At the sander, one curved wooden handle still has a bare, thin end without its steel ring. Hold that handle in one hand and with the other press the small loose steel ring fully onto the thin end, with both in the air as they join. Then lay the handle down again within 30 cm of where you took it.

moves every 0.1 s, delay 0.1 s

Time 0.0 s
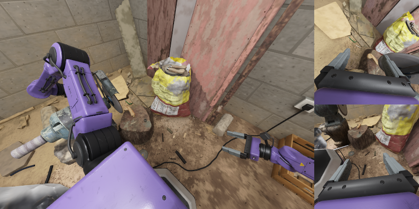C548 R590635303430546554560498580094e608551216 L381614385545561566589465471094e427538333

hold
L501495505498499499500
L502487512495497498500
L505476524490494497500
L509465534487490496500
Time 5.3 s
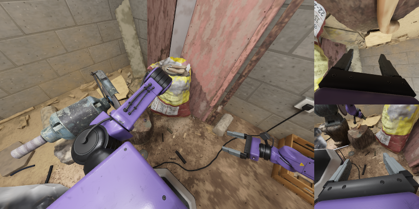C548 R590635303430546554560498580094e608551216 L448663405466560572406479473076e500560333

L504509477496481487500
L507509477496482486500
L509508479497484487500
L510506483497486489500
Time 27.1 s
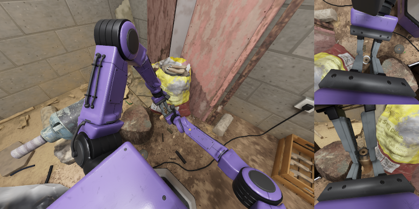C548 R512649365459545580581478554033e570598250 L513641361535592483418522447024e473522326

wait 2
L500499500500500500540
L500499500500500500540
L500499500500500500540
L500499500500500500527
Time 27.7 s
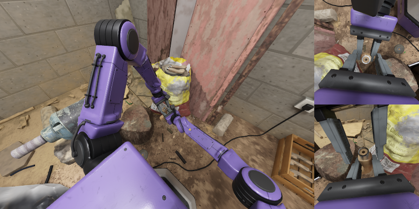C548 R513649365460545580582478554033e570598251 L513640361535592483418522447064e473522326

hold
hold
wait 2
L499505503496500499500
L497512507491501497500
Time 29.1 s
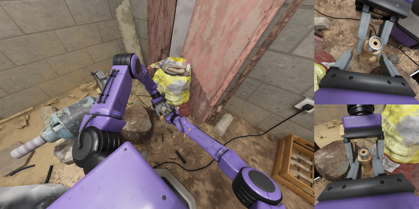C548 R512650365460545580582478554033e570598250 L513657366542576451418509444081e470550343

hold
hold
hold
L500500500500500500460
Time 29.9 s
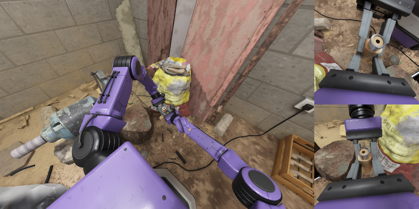C548 R512649365460545580582478554033e570598251 L513658366543575450418510444033e470552344

hold
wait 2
R501499501500500500527
hold
hold
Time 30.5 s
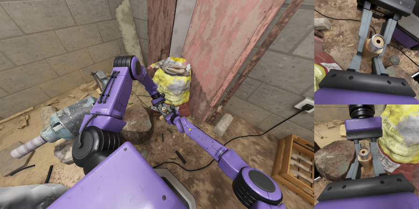C548 R512649365460545580582478554051e570597251 L513658366543575450418510444033e470552344

hold
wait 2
R502494493
R505488485
R510482474
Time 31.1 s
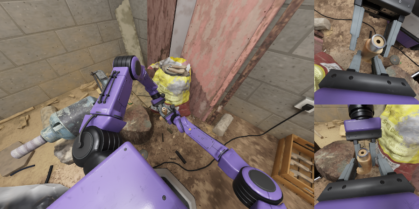C548 R513649365459545579581478554060e571597250 L513658366543575450418510444033e470552344

R513480464 L499500501501500501500
R515485457 L494501502503500503500
R515491453 L488502504506499505500
R514497452 L480505507510499508500
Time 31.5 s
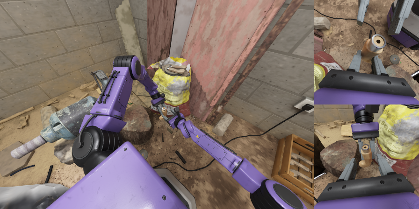C548 R517642353460545580582478554060e585601241 L512658366542576451418509444033e470551344

R512499454 L474506510514499511500
R509501464 L469507511516499513500
R506501476 L468507512517499514500
R503501487500500500500 L468507512517499514500
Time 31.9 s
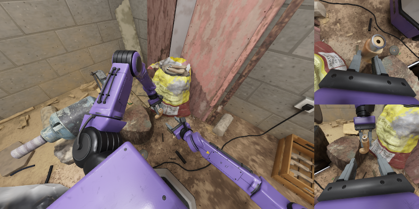C548 R522642337460545580582478553060e595605228 L504660370533587464418508444033e472545341

L468506512517499514500
L468505512517499514500
L467505512517499514500
L468505512517499514500
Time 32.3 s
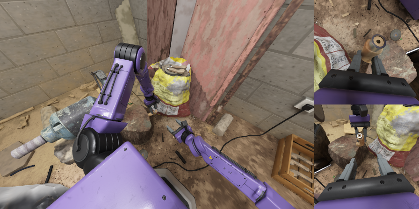C548 R522642334460545580582478553060e597605225 L492663374517597485417506444033e476539337

L468505512516499514500
L468505512516498514500
L468504512517498514500
L468504511517499514500
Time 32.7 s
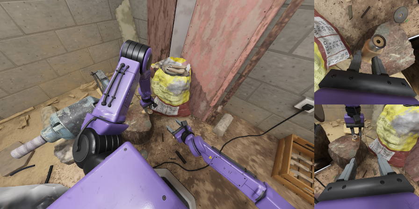C548 R522642333460545580582478553060e597605225 L480665379500600506417504444033e483537334

L468503511517499514500
L468504511517499514500
L468503512517499513500
L468505511516499513500
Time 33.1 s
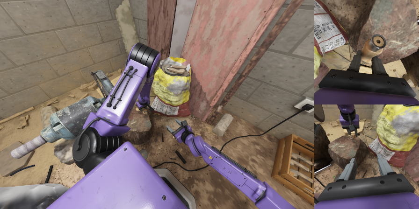C548 R522642333460545580582478553060e597605225 L468666384483595528418502443033e489539332

L468508511516499513500
L468519510515498513500
L470530509514499511500e514549508
L476537507510499508500e506550510
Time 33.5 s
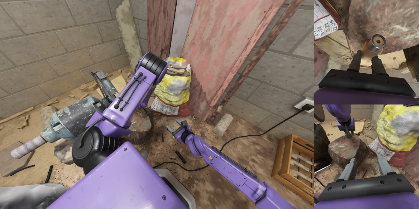C548 R522642334460545580582478553060e597605225 L456670388468583545418500443033e496549333

L484536504506500505500
L491526502503500502500
L496516500
hold
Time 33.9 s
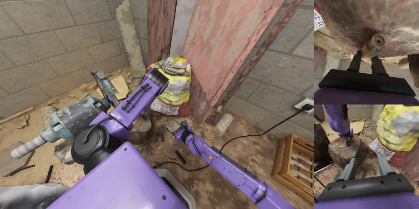C548 R522642333460545580582478553060e597605225 L449682390462576553418499442033e497565336

hold
hold
L500500500500500500500
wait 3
L500500500500500500528
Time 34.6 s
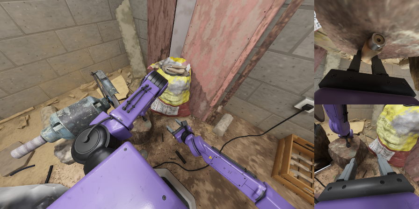C548 R522642334460545580582478553060e597605225 L449683390462575554418500442033e497566336

hold
hold
hold
L501498499
L502492496
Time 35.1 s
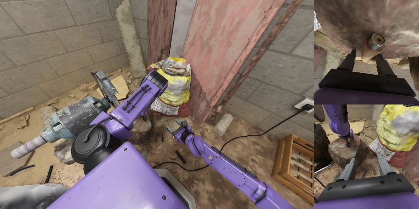C548 R522642334460545580582478553060e597605225 L449683390462575554418500442061e497566336

L506482492
L510469486
L514461481499499500500
L517460477
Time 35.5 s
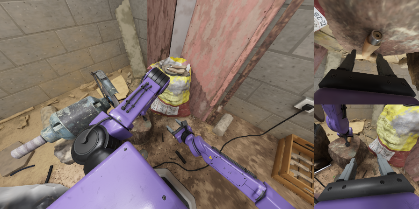C548 R522642333460545580582478553060e597605225 L451677388462575554418500442061e499560334

L517465477
L514475481500500500500
L509485487
L504493494
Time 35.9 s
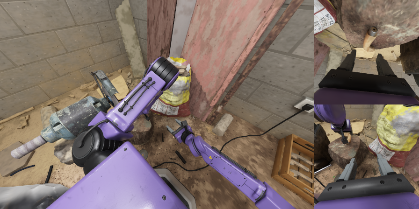C548 R522642334460545580582478553060e597605225 L457664380462576553419500442061e504547325

hold
hold
hold
hold
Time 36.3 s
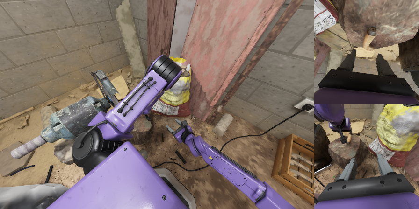C548 R522642334460545580582478553060e597605225 L458662378462576553419500442061e505545323

hold
hold
hold
hold
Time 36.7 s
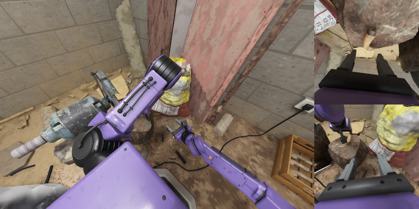C548 R522642334460545580582478553060e597605225 L458662378462576553419500442061e505545323

hold
hold
hold
hold
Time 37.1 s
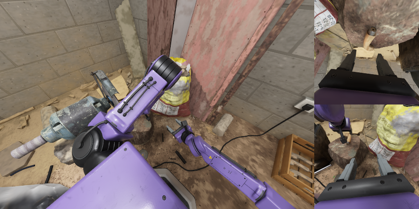C548 R522642334460545580582478553060e597605225 L458662378462576553419500442061e505545323

done
